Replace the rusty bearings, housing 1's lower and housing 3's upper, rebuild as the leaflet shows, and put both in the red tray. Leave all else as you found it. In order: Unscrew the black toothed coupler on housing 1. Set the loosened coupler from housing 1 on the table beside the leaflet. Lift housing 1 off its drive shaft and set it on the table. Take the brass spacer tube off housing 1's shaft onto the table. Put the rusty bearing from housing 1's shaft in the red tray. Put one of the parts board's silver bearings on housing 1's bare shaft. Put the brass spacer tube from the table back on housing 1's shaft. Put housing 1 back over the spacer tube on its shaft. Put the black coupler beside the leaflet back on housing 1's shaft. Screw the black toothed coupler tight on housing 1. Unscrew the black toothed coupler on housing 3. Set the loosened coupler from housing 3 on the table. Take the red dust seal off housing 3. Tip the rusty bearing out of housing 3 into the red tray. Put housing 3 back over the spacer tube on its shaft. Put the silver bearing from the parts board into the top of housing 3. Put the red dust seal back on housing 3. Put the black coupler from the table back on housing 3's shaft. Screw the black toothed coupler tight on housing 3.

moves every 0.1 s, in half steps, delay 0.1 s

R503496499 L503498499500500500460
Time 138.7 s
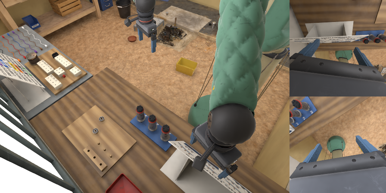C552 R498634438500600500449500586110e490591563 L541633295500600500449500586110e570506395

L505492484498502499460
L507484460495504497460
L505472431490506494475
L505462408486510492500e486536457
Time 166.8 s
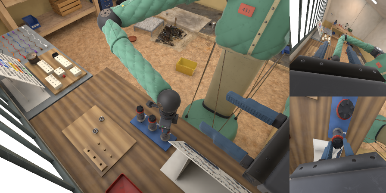C552 R517685347500600500511500599033e456605455 L527560291436510576572474564060e622647310

R504498502500390500500
R503498500500390500500
R503498500500394500500e500482487
R503498500500392500500
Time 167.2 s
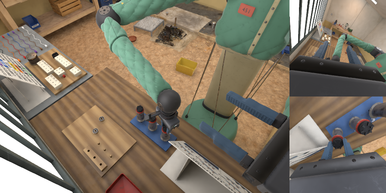C552 R517685347500600500434500575033e456601454 L527560291436510576572474564060e622647310

R503498500500392500500
R503498500499392498500
R503498500499390498500
R504498502500398500514e503486485
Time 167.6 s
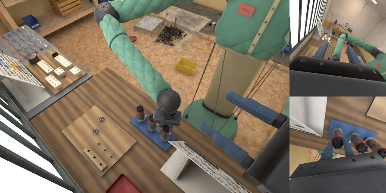C552 R517685347500600500400500505033e456597453 L527560291436510576572474564060e622647310

R504498502500434500508
hold
hold
hold
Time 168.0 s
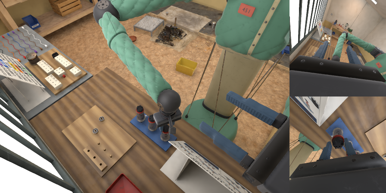C552 R517685347500600500406500466041e456595452 L527560291436510576572474564060e622647310

hold
R503496500500546500500
R503496500500590500500
R501498502500606500500
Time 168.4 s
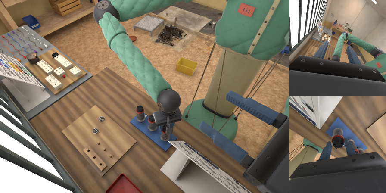C552 R517685347500600500401500489041e456596452 L527560291436510576572474564060e622646310

R501498502500610500500e503520497
R501498502500610500500
R503498500500608500500
R503498500500606500500
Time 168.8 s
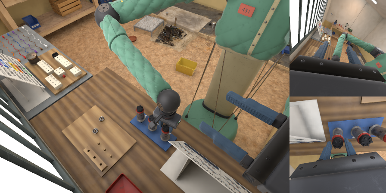C552 R517685347500600500430500571041e456601454 L527560291436510576572474564060e622647310

R503496500500610500500
R501498502501610502500
R503498503501610502500e505522496
R503496500500608500500
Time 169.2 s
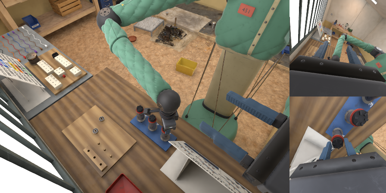C552 R517685347500600501505499600041e456605455 L527560291436510576572474564060e622647310

R503498500500608500500
R503498500500606500500
R503496500498608501500
R503498503501606502500e507526496
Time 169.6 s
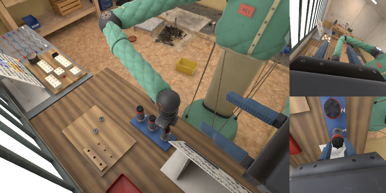C552 R517685347501600500570499572041e457609456 L527560291436510576572474564060e622647310

R503498500500606500500
R503498500500606500500
R501498502501608502500e507526496
R503498500501608502500
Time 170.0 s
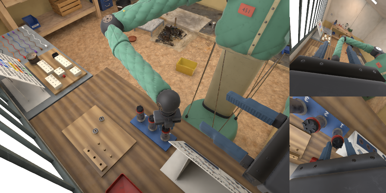C552 R517685347501600501600499500041e458615458 L527560291436510576572474564060e622647310

R503496500498610501500
R503498500498610501500
R504498502500610500500e510530497
R504498502500616500500
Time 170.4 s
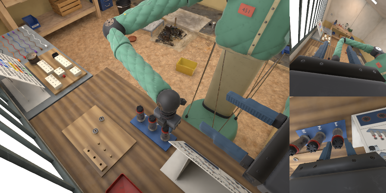C552 R517685347501600500558500419041e459622459 L527560291436510576572474564060e622647310

R501496502501604502460
R503498500501566502500
R502498499500522500500
hold
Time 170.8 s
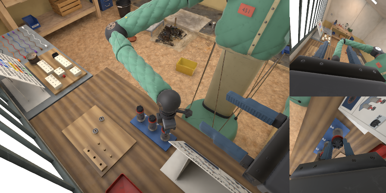C552 R517685347500600500512500401033e461626460 L527560291436510576572474564060e622647310

R503498500500492500500
R503498500500452500500e498486488
R503498500500410500500
R503498500499390498500
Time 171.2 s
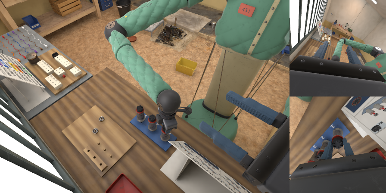C552 R517685347500600501536501407032e460624459 L527559291436510576572474564060e622646310

R503498500497388500500
R503498500499388498500e494472487
R503498500499388498500
R503498500499390498500
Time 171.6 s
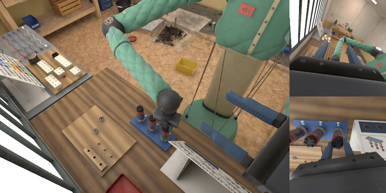C552 R517685347500600501593500463032e459618458 L527560291436510576572474564060e622646310

R503498500499390498500
R503498500499392498500
R506498501499392498500e498480486
R506498501499390498500
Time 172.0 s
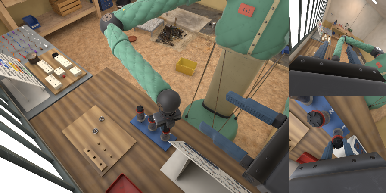C552 R517685347500600500585500552032e457611457 L527560291436510576572474564060e622647310

R504498502500390500500
R504498502502394499500
R503498500502392499500
R504498502502390499500e500480484
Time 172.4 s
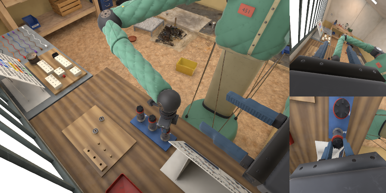C552 R517685347500600500520500598032e456607455 L527560291436510576572474564060e622647310

R504498502500392500500
R504498502500390500500
R503498500502390499500
R501498502502394499500
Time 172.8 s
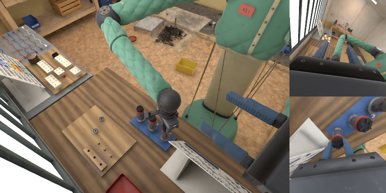C552 R517685347500600500450500587032e456603454 L527560291436510576572474564060e622647310

R501498502500394500500e501482486
R503498500500390500500
R503498500500392500500
R504498502500394500500
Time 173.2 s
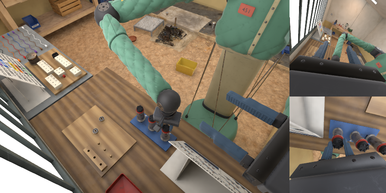C552 R517685347500600500401500514032e456597453 L527560291436510576572474564060e622647310

R503498500500400500514
R503498500500438500508
hold
hold
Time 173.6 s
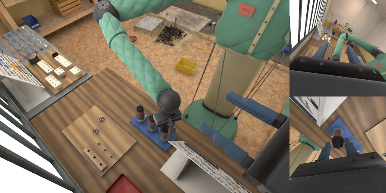C552 R517685347500600501406500466041e456595452 L527560291436510576572474564060e622647310

R501496502500500500500
hold
R503496500
hold
hold
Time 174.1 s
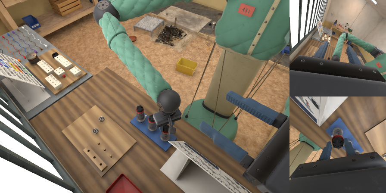C552 R517685347500600501406500466040e456595452 L527560291436510576572474564060e622646310

hold
R501498502500544500500e504510492
R503498503500590500500
R504498502500608500500
R503498500500608500500
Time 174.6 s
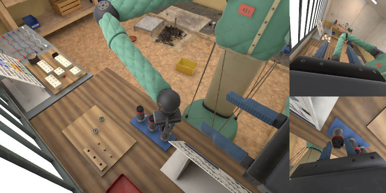C552 R517685347500600501400500509040e456598453 L527560291436510576572474564060e622647310

R501496502500608500500e505520496
R501496502500606500500
R503496500501610502500
R503498500501608502500
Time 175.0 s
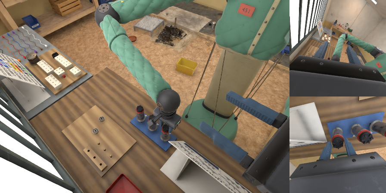C552 R517685347501600500438500579040e456602454 L527560291436510576572474564060e622646310

R503498500498608501500
R501498502498608501500e504524499
R501498502500608500500
R504498502500608500500
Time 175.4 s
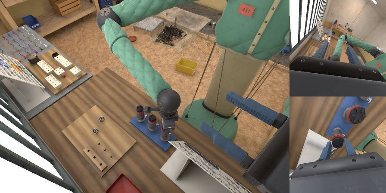C552 R517685347500600500505500600040e456605455 L527560291436510576572474564060e622647310

R504498502500608500500
R503496500500606500500e506522495
R501498502501608502500
R501496502501610502500
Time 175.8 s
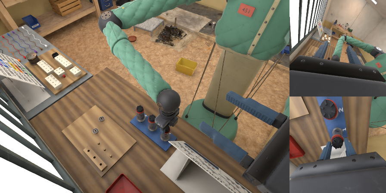C552 R517685347500600500583499556040e457611457 L527560291436510576572474564060e622647310

R503498500500608500500
R503498500500608500500
R503498500498606501500
R503498500500608503500e509526495
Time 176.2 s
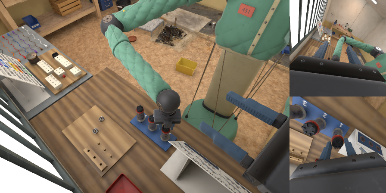C552 R517685347501600500598499479040e458617458 L527560291436510576572474564060e622647310

R503496500501610502500
R504498502500606500500
R501498502500608500500
R501498502500610500500e510528497
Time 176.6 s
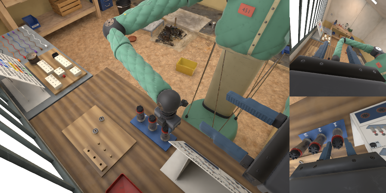C552 R517685347500600500559500420040e459621459 L527560291436510576572474564060e622647310

R503496500500608500460
R503498500500570500500
R503498500501526502500
hold
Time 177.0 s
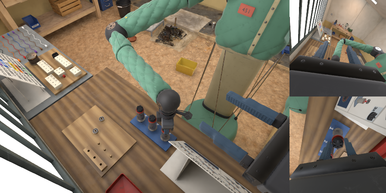C552 R517685347501600500491500400033e461627460 L527560291436510576572474564060e622647310

R503498500500500500500
hold
hold
R501498502500452500500
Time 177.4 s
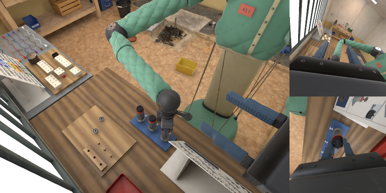C552 R517685347500600500491500400033e461627460 L527560291436510576572474564060e622647310

R501498502500404500500
R503498500500388500500
R503498500498390501500e494470484
R503498500498390501500
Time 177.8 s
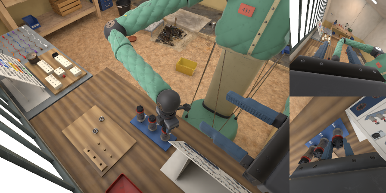C552 R517685347500600501554500416033e460623459 L527560291436510576572474564060e622647310

R503498500500392500500
R503498500499394498500
R503498500499394498500
R503498500499390498500e497476487
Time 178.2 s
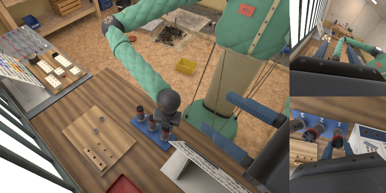C552 R517685347500600501598500481033e458616458 L527560291436510576572474564060e622647310

R503498500499392498500
R504498502500392500500
R504498502500390500500
R503498500500390500500
